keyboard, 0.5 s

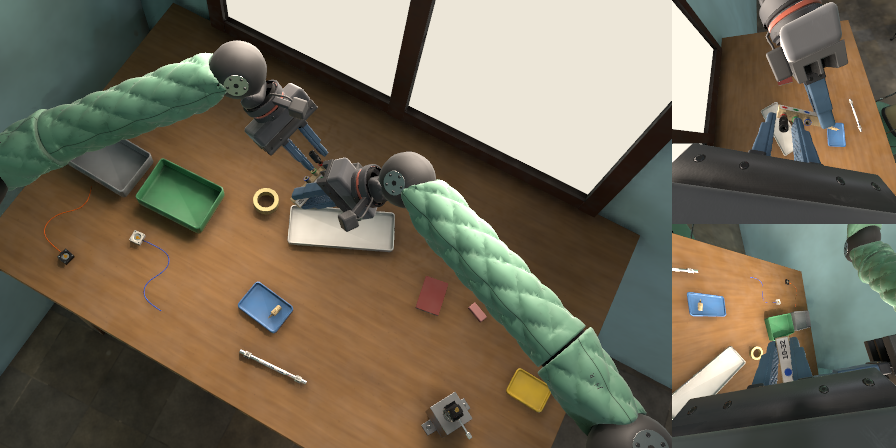R -8 1143 507, -78 62 11, -57 -77 29, 17. L 7 1105 569, 57 76 -31, -68 22 -70, 24. Camera 1471, 4 93 37, 100 -4 0

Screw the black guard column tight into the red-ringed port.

R> x17 L> k16 q21 j8
